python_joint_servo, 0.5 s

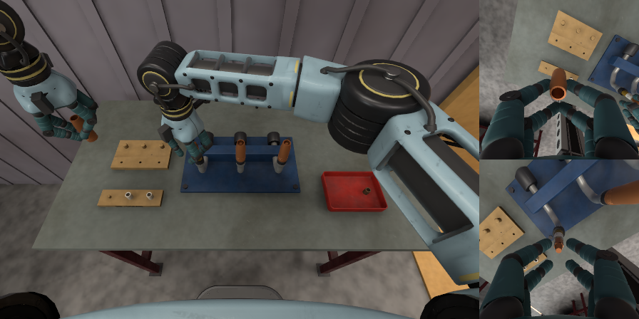R joints 88 -8 -93 68 -91 87 22, 442 120 184, 0 0 -100, -58 -81 0, 19, tips 19 -18 131, 19 18 131, -19 18 131, -19 -17 131. L joints 99 73 -91 109 -85 96 -31, 439 337 263, 0 0 -100, 39 -92 0, 16, tips 19 15 130, 19 -17 130, -19 -4 127, -19 5 127. Torso joints 796. Base. Head 0 57. Camera 125 3 633, 55 0 -84, 0 -100 0
right.servo_j([1.539, -0.143, -1.625, 1.181, -1.587, 1.512, 0.376])
right.gripper.move(0.019)
right.move_thumb(0.019, -0.018, 0.131)
right.move_index(0.019, 0.018, 0.131)
right.move_middle(-0.019, 0.018, 0.131)
right.move_ring(-0.019, -0.017, 0.131)
left.servo_j([1.734, 1.278, -1.596, 1.903, -1.484, 1.677, -0.544])
left.gripper.move(0.016)
left.move_thumb(0.019, 0.015, 0.130)
left.move_index(0.019, -0.017, 0.130)
left.move_middle(-0.019, -0.004, 0.127)
left.move_ring(-0.019, 0.005, 0.127)
torso.move(0.796)
base.move(0.000, 0.000, 0.000)
head.move(0.003, 0.990)

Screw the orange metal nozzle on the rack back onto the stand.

right.servo_j([1.546, -0.056, -1.632, 1.280, -1.581, 1.508, -0.948])
right.move_index(0.019, 0.018, 0.132)
left.servo_j([1.734, 1.279, -1.596, 1.904, -1.484, 1.678, -0.544])
left.gripper.move(0.001)
left.move_thumb(0.019, -0.015, 0.113)
left.move_index(0.019, 0.028, 0.097)
left.move_middle(-0.019, 0.026, 0.102)
left.move_ring(-0.019, -0.025, 0.103)
